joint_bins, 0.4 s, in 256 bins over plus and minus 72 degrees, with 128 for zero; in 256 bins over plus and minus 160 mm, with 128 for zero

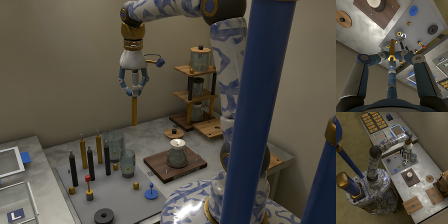R joints 1 14 11 91 -3 74 -89, 498 61 315, 1 0 -100, -16 99 0, 12, tips 0 -15 145, 12 7 144, -12 7 144. Torso joints 520. Base. Camera -299 462 676, 75 -51 -43, -55 -84 3

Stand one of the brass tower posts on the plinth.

145 116 123 146 131 122 85 0 128 128 128 128 128 128 128 128 128 128 128 128 128
